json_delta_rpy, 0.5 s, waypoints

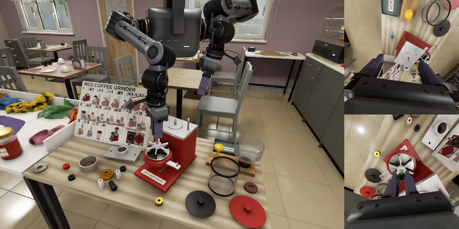R 637 -211 957, 0 0 -100, -97 -26 1, 20. L 557 -5 1098, -10 -18 -98, 87 -50 0, 94. Base. Camera 1210 -287 1344, -86 20 -47, 22 97 1

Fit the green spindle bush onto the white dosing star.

{"right": {"position": {"x": 0.4, "y": 0.4, "z": -3.9}, "grip": 0.15}}
